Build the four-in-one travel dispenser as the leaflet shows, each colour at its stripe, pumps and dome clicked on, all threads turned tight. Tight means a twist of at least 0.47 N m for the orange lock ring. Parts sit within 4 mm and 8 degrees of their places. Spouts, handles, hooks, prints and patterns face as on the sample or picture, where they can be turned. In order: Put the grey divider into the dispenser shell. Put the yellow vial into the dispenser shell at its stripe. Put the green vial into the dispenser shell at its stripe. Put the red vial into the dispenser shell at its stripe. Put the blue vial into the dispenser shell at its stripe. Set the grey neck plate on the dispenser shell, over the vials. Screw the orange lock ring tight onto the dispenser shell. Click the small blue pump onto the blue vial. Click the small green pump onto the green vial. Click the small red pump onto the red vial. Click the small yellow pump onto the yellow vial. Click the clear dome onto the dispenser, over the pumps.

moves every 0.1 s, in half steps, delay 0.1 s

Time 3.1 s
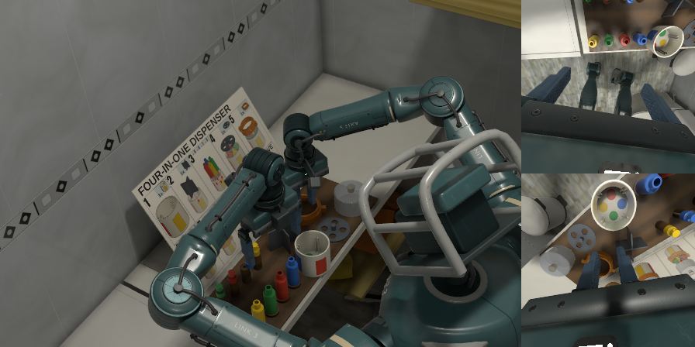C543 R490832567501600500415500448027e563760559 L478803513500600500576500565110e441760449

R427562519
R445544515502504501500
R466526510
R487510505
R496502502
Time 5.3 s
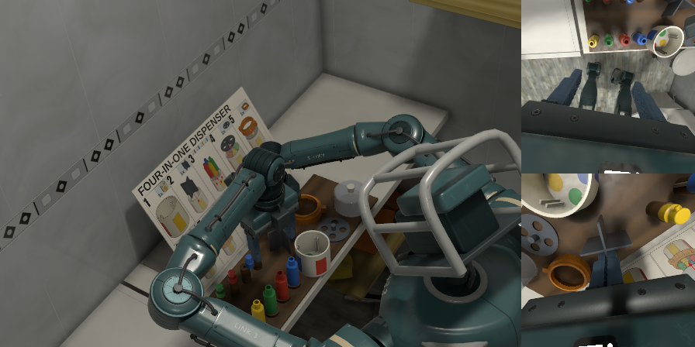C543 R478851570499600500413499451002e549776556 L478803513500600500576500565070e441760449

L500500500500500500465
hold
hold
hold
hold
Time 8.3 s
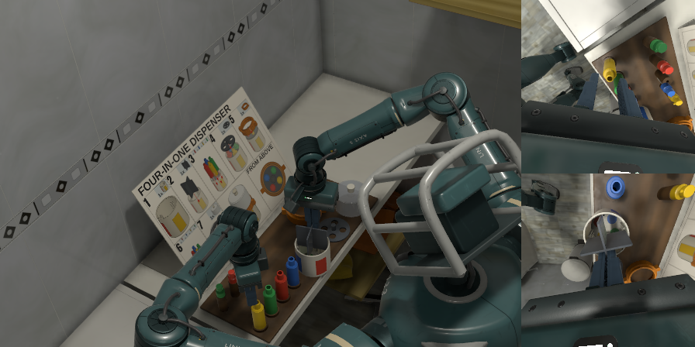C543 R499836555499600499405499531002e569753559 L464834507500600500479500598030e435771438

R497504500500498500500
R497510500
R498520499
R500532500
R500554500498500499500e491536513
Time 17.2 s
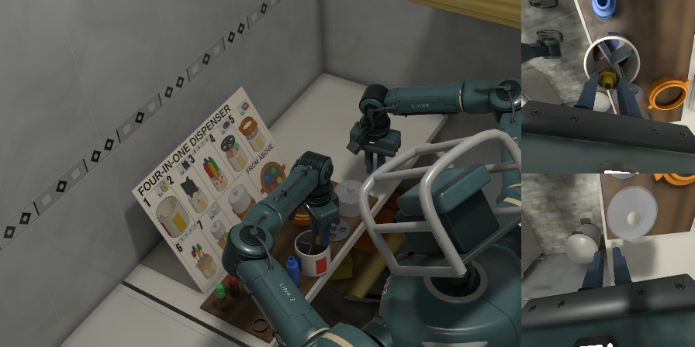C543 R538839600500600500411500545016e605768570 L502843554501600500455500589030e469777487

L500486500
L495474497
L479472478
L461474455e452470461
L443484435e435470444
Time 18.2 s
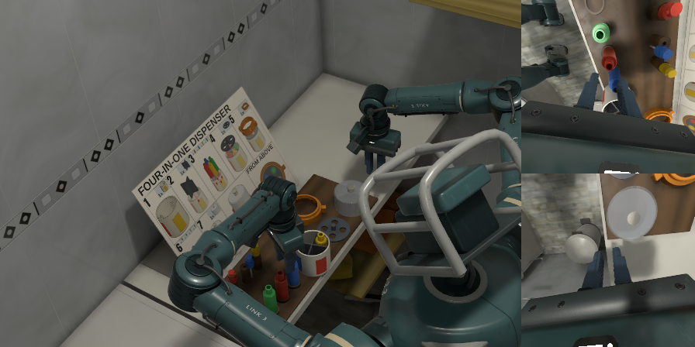C543 R538839600500600500411500545016e605768570 L479837526500600501455499589030e444769461

L457502450e471496448
L472500470499500502500e483500468
L488500486
hold
hold
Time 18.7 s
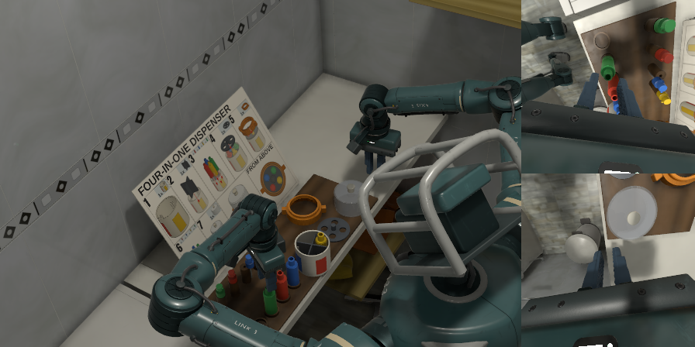C543 R538839600500600500411500545016e605768570 L472837518499600500455499589030e440768452

hold
L499514502
L499528502
L500532500
L502528501
L502518501
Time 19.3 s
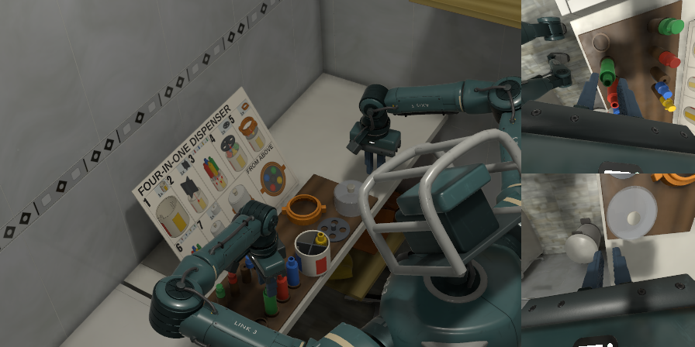C543 R538839600500600500411500545016e605768570 L472844519499600500454500589030e440772454

L500506500
hold
hold
L500500500500500500482
hold
hold
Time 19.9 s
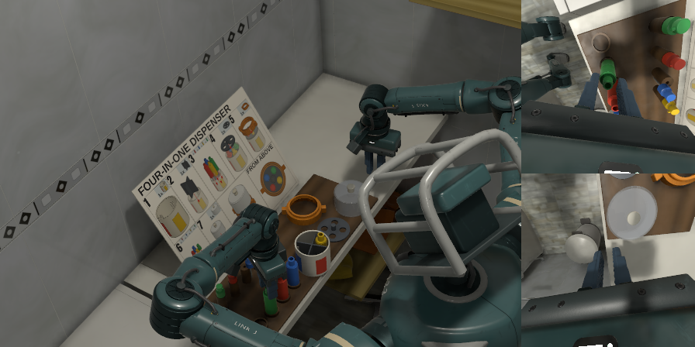C543 R538839600500600500411500545016e605768570 L472844519499600500454500589019e440772454

hold
L500496500
L500484500
L499466502500500500497
L500438503
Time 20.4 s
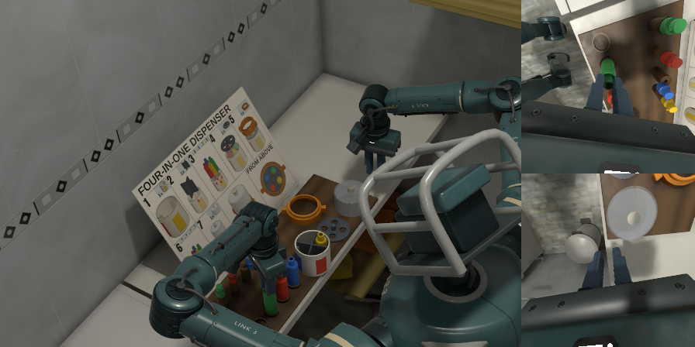C543 R538839600500600500411500545016e605768570 L472841519499600500455499589014e440770453

L504414508e511458495
L514408522e520454509
L525418540e530464531
L540450568e545480564
L555482588e561496587
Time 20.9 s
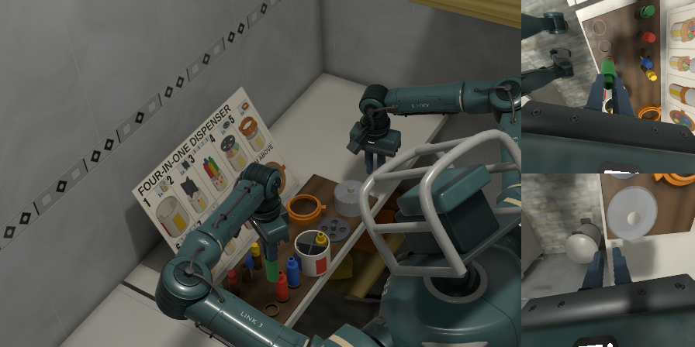C543 R538839600500600500411500545016e605768570 L478820528500600500455500589014e447761460

L563498598e572506593
L563500598e579510588
L557500592
L550504582
L530516551
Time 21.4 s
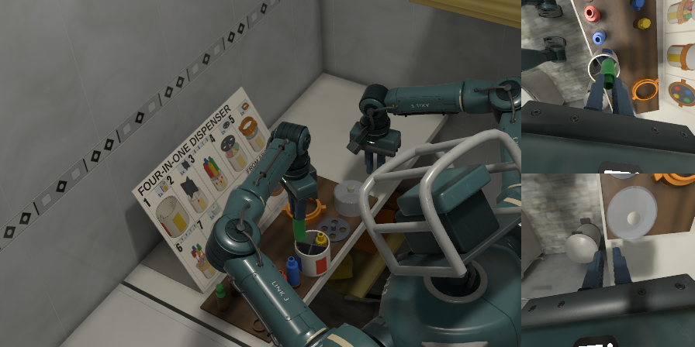C543 R538839600500600500411500545016e605768570 L493819554500600499455501589014e468765484

L510526517
L499520502
hold
hold
hold
L500512500
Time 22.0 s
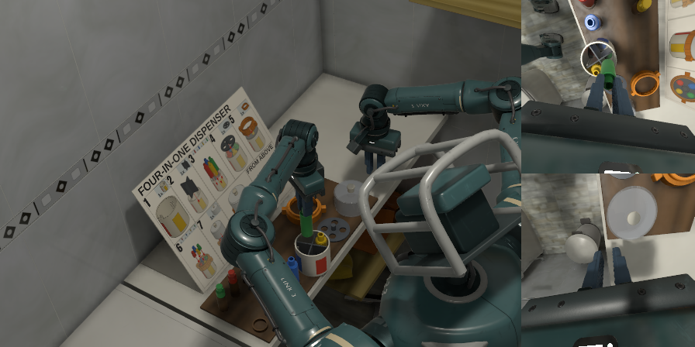C543 R538839600500600500411500545016e605768570 L495823556500600500455500589014e470767485

L500524500
L499532502503500500500
L498538503
L499556502500500500500
L500570500e500528507
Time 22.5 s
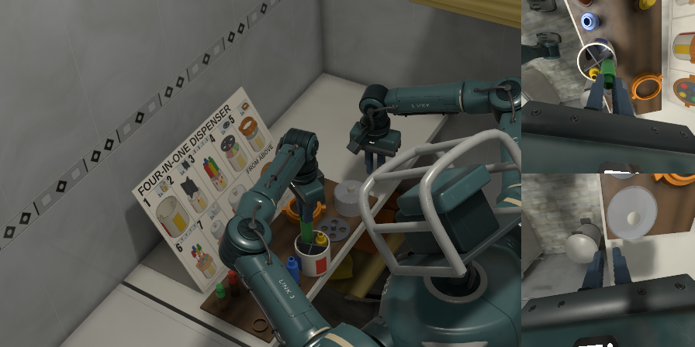C543 R538839600500600500411500545016e605768570 L494831556500600501454499589014e468772486

L501564498
L501546498
L500522500
L500506500
hold
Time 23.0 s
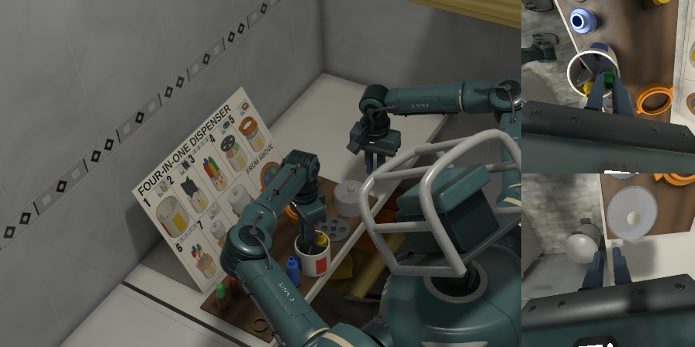C543 R538839600500600500411500545016e605768570 L494843556500600501454499589014e468777487

hold
L500502500500500500516
hold
hold
hold
L500492500
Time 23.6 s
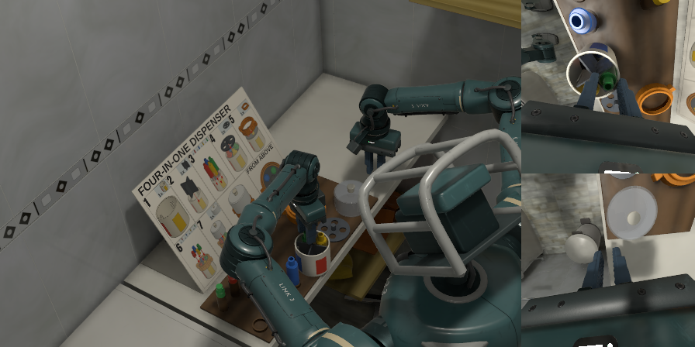C543 R538839600500600500411500545016e605768570 L494844556500600501454499589030e468777487

L500480500
L494470488
L480470466
L465476443
L452490419e430472436
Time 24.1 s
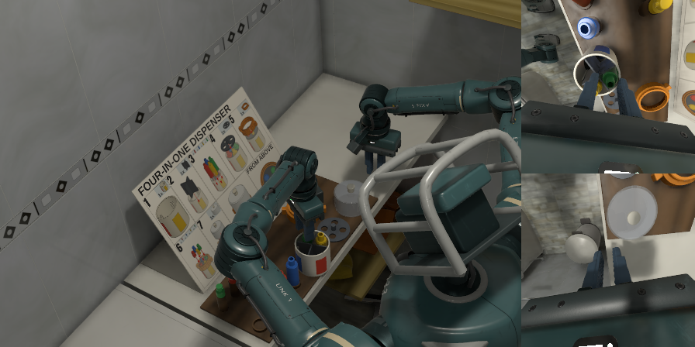C543 R538839600500600500411500545016e605768570 L492838551499600501454499589030e461772481

L449500412e432476430
L451502416497498500500
L461502433
L474502457498500499500
L485502477
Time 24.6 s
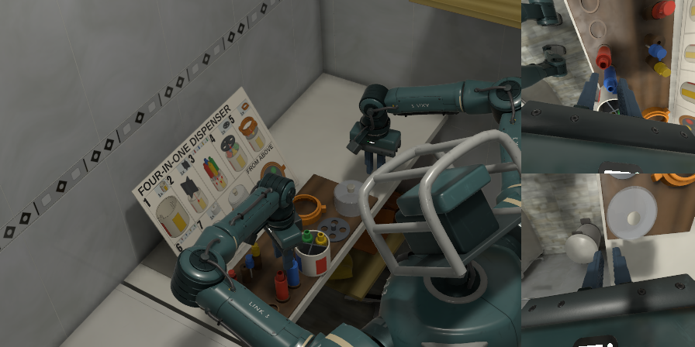C543 R538839600500600500411500545016e605768570 L480837530499600501454499589030e446768464

L494502491
hold
hold
L502514501
L502526501
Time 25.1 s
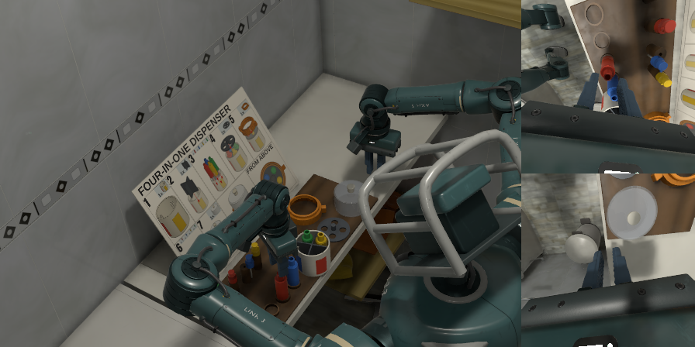C543 R538839600500600500411500545016e605768570 L479838528500600501454499589030e446769463

L500532500
L500528500
L501518498
hold
hold
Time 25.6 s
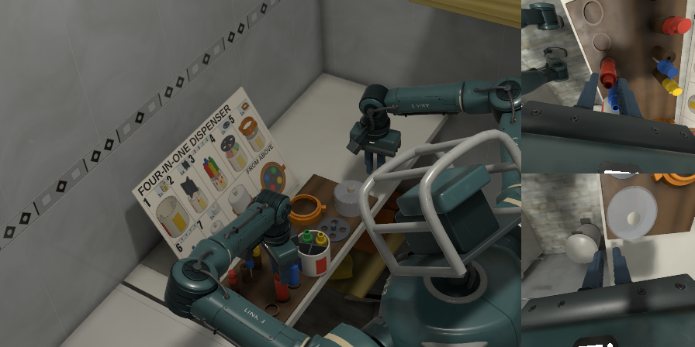C543 R538839600500600500411500545016e605768570 L479845528500600500454500589030e445772464

L499500502500500500482
hold
L500500500
hold
L500498500
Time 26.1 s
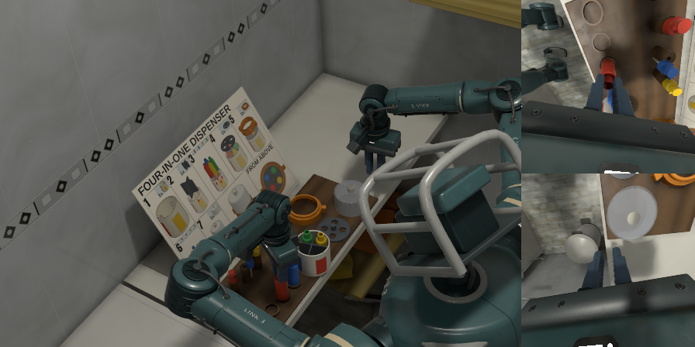C543 R538839600500600500411500545016e605768570 L479845528500600500454500589014e445772464

L500486500
L500468500500500500497
L503440502e506466495
L505416506e512454496
L516408516
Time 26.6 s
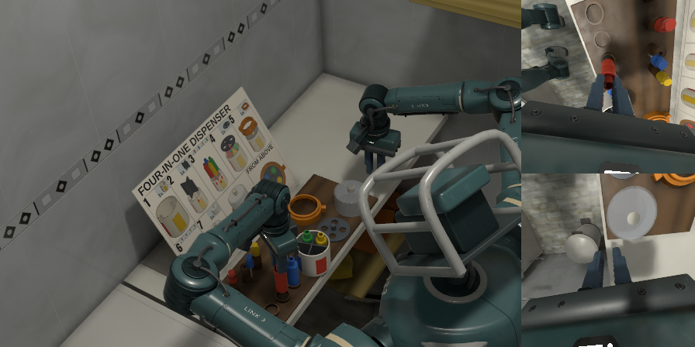C543 R538839600500600500411500545016e605768570 L479832529500600500454499589014e447765463

L530414526
L554446548499500502500
L573476567
L579496568e572500571
L569504559e566506559
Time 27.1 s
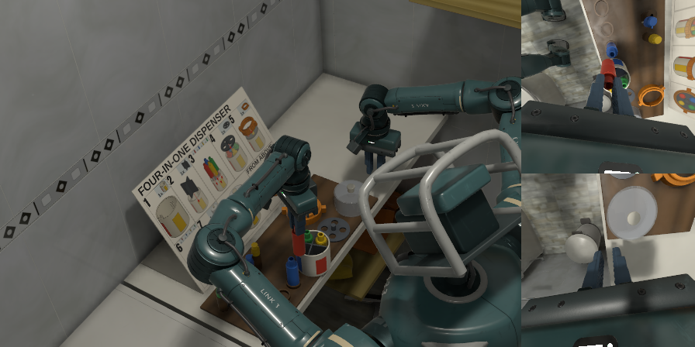C543 R538839600500600500411500545016e605768570 L495819543499600499454500589014e461761476

L537516534e537510534
L512526511
L499518502
hold
hold
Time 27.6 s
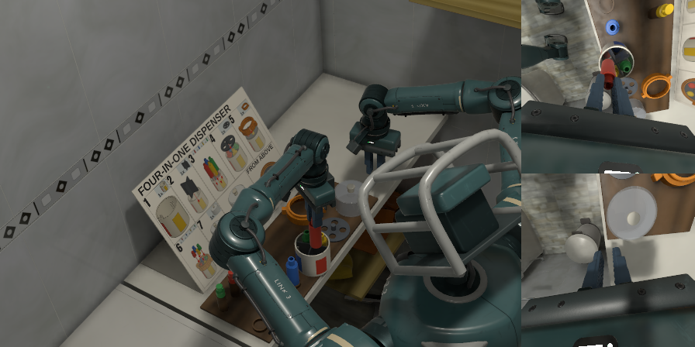C543 R538839600500600500411500545016e605768570 L500823547499600500454500589014e466763481

L500508497501500498500
L501518496
L502522494501500498500
L503526495
L502536497
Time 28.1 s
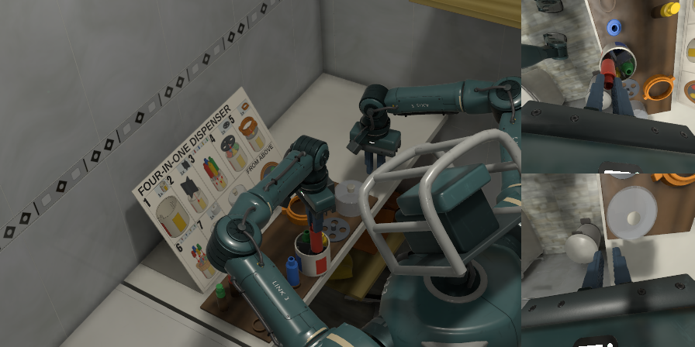C543 R538839600500600500411500545016e605768570 L500828546500600501454499589014e464765481

L500546500
L500556500
L500562500
L500548500e501518506
L500530500
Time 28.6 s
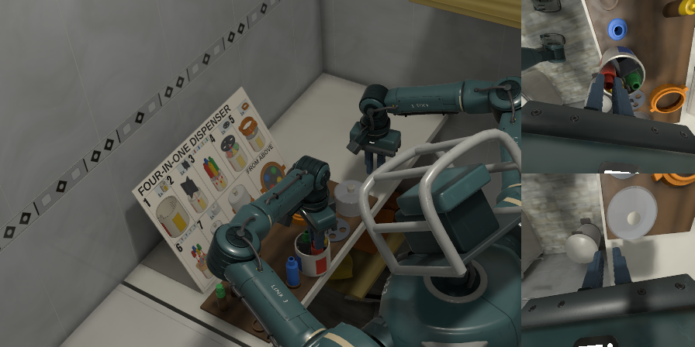C543 R538839600500600500411500545016e605768570 L500842546500600501454500589014e463772482

L501514498
hold
hold
L500502500500500500516
hold
hold
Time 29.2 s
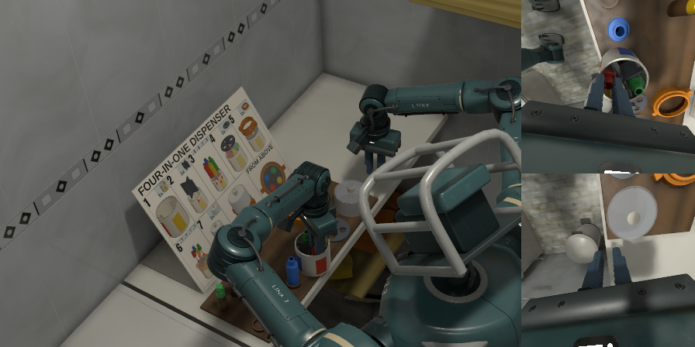C543 R538839600500600500411500545016e605768570 L500844546500600501454499589019e463773483

hold
hold
hold
L498492499
L498482499
L491474496
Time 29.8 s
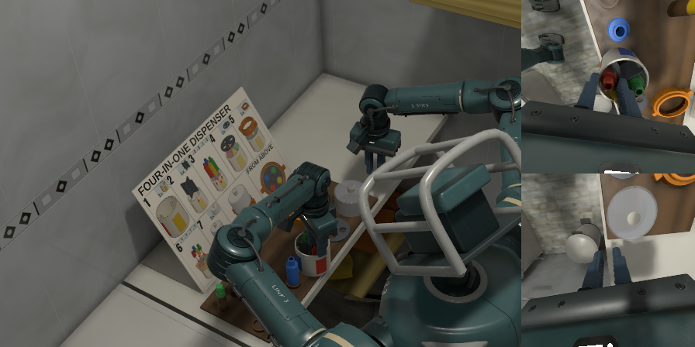C543 R538839600500600500411500545016e605768570 L500843546500600501454499589030e463772482

L475468487
L456474476
L438490466
L442502468499502502500
L461504479
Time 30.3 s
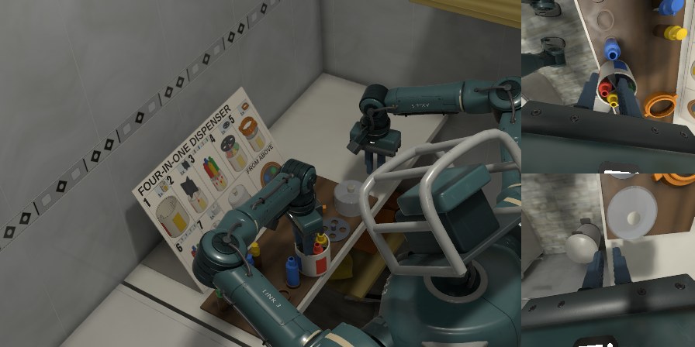C543 R538839600500600500411500545016e605768570 L489837540500600501454499589030e454769473

L481502489e489494485
L492502494
L498500499
hold
hold
L500512500
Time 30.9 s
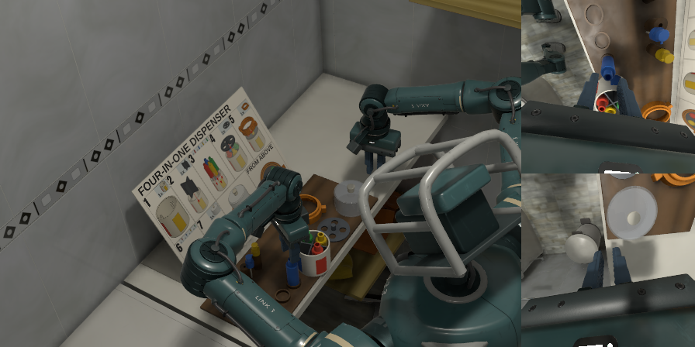C543 R538839600500600500411500545016e605768570 L485838538500600501455499589030e453768472

L500526500
L500532500
L502528501500498500500
L500516503
hold
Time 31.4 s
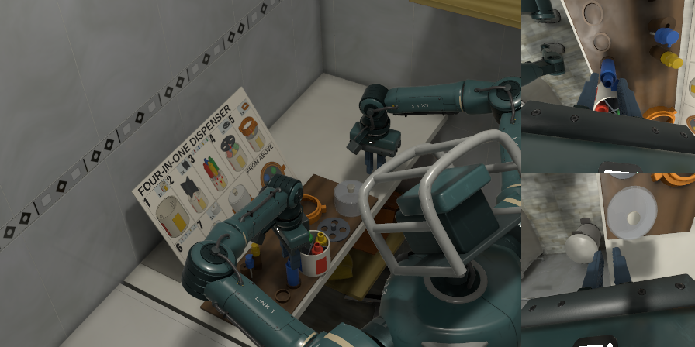C543 R538839600500600500411500545016e605768570 L485844538500600500454499589030e453772473

hold
hold
L501500498500500500482
hold
hold
hold
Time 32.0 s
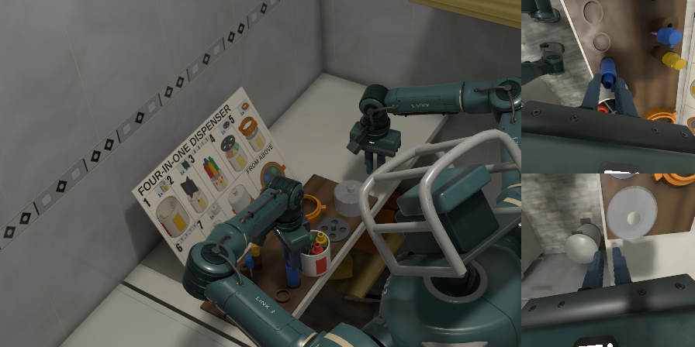C543 R538839600500600500411500545016e605768570 L485844538499600501454499589015e452772473

hold
hold
L500494500500500500497
L499482502
L499460502
L502434504e508464496
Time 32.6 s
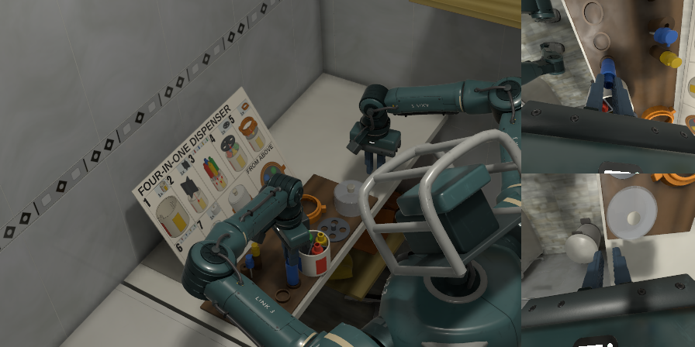C543 R538839600500600500411500545016e605768570 L485840538500600501454499589014e452770472

L508416513e518458503
L519408526e527460510
L527426539
L537458551
L534490546
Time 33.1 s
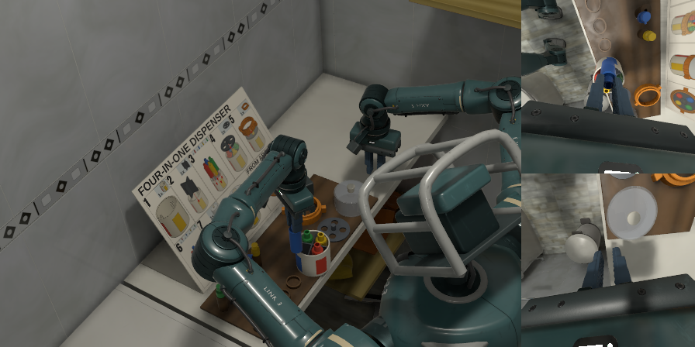C543 R538839600500600500411500545016e605768570 L491820546500600501454499589014e461762478

L515516523499502502500
L500520503
L498510499
hold
hold
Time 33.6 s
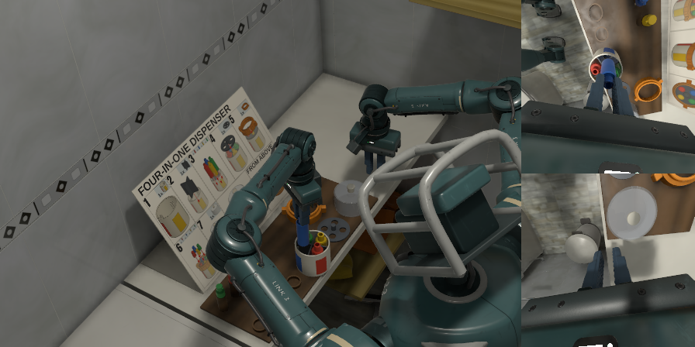C543 R538839600500600500411500545016e605768570 L493823549499600500455500589014e464764480

L500510497501500498500
L500518497502500497500
L497522498
L497526498
L498534499
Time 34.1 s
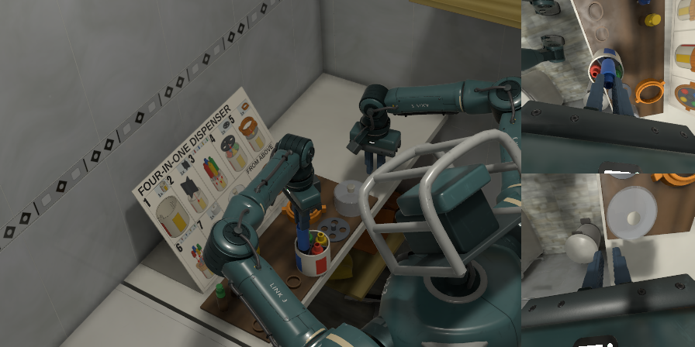C543 R538839600500600500411500545016e605768570 L492827549500600501455499589014e462766480

L500544500e499514504
L500558500
L500562500
L500550500
L501530498
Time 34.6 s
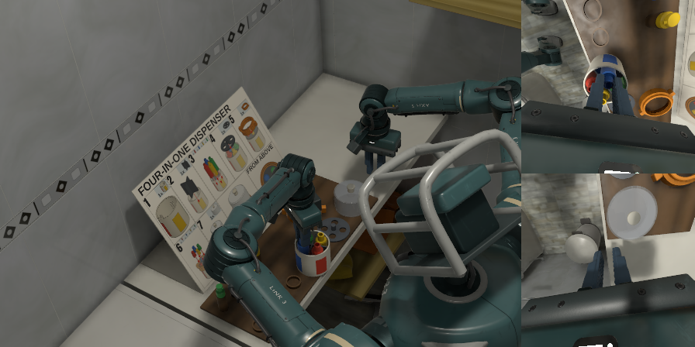C543 R538839600500600500411500545016e605768570 L492842549500600501455499589014e462773481

L501514498
hold
hold
R500500500500500500514 L500502500500500500516
hold
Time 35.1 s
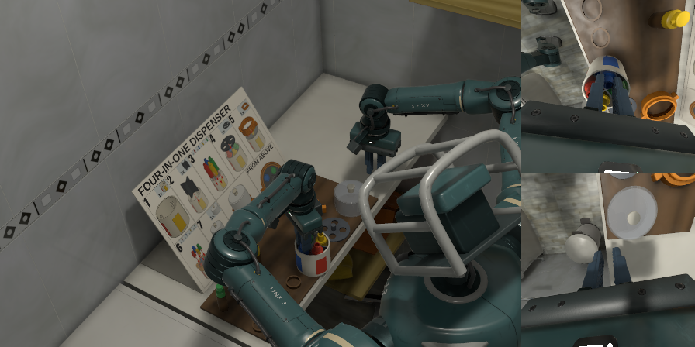C543 R538839600500600500411500545022e605768570 L492843548500600501455499589018e461774482

hold
hold
L500492500
L499478502
R495502497 L498468496505496489500
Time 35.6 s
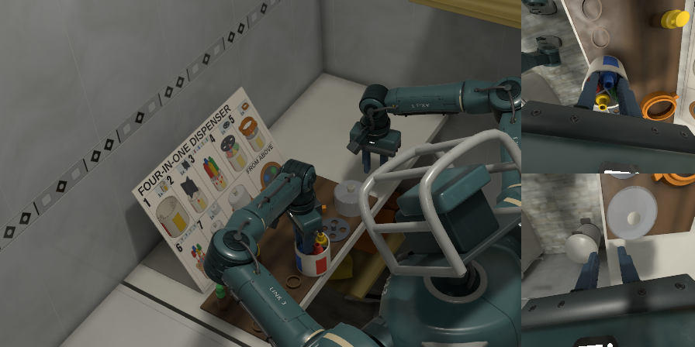C543 R538839600500600500411500545030e605768570 L492842549500600501455499589030e461773481

R485504487 L497468490515490472500
R465510473 L493478485526484453500e418516425
R445516456 L491492481536480439500
R431522441 L489506480542478434500
R423530436 L489516480545476434500
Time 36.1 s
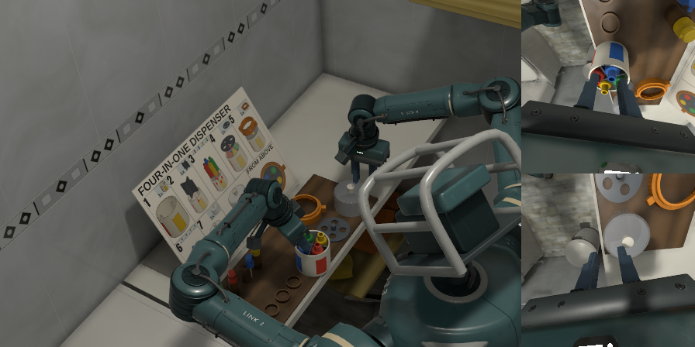C543 R527843591500600500411500545030e596768570 L491837544541586531441499581030e440782458

R426538438e431502497 L487524481548478436500
R435546446 L485534480551478438500e475626379
R450542460 L484538481545480451500e499618401
R467532474 L486532488534484466500e517606428
R485516487 L492520494521490481500
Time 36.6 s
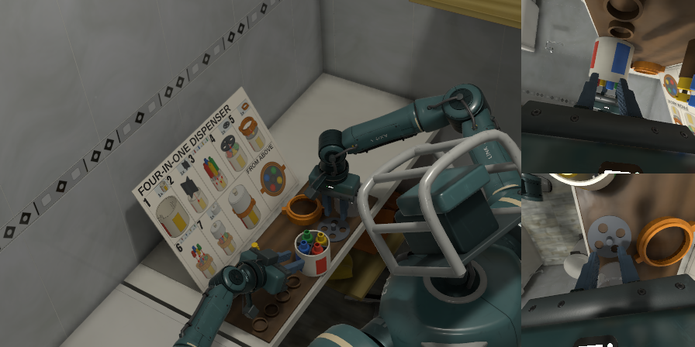C543 R511853577500600500411500545030e580771569 L487845540563537568427500568030e436813430

R493506495
hold
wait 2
L500500500
R503502500
R502510501
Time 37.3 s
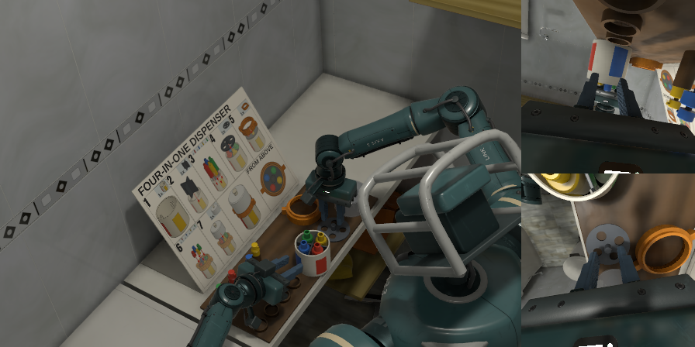C543 R510854577500600500411500545030e580771569 L486847539563533570425500567030e437817428

R502518501502502501500
R500522500
R502520501
R502512501
R500504500
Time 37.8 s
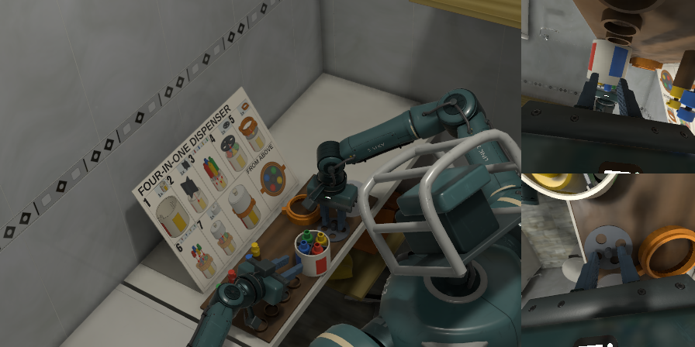C543 R511859577499600501411499546030e579773570 L486847539563533570426500567030e437817428

hold
hold
R500500500500500500479
hold
hold
hold
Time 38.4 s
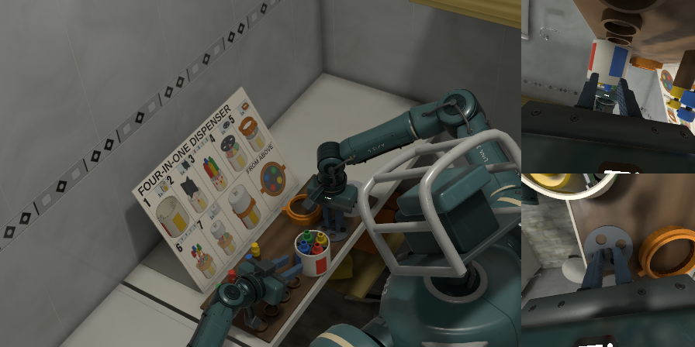C543 R511859577499600501411499546011e579773570 L486847539563533570426500567030e437817428

hold
hold
R498490499500498500497
R498474499
R494448491500494500500
R488416479500484500500
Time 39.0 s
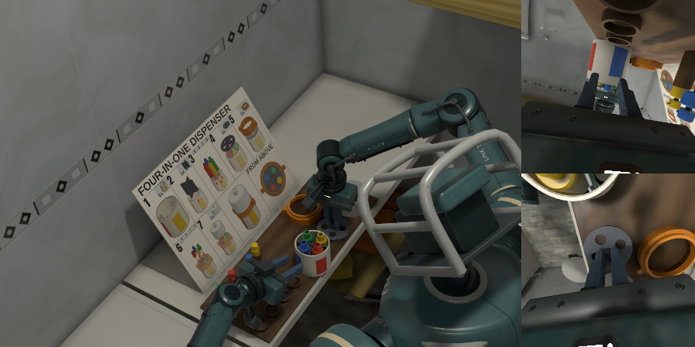C543 R510855577499600500410499544011e580771569 L486847539563533570426500567030e437817428

R479402463500472500500
R471406445500458500500
R461436428500444500500
R452472412500432500500e452482481
R458498421501440498500
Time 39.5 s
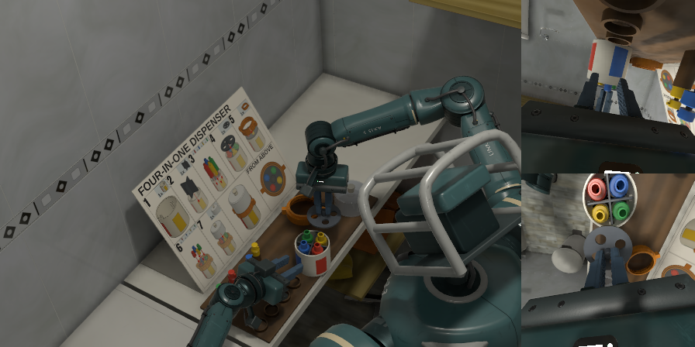C543 R503833562499600501400499507011e575762565 L486847539563533570426500567030e437817428

R471508448500462500500
R485510472499480502500
hold
hold
hold
